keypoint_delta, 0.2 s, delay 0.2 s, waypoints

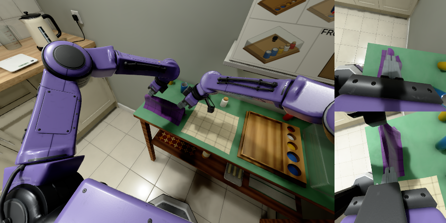R 69 470 434, -47 84 25, 51 3 86, 2. L -87 470 524, -46 85 25, 51 2 86, 2. Base. Head 19 50. Camera 583, 0 77 64, 100 0 0

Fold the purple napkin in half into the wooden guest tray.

R453464358490496483486500475 L453464358486501475491497483 B500500500
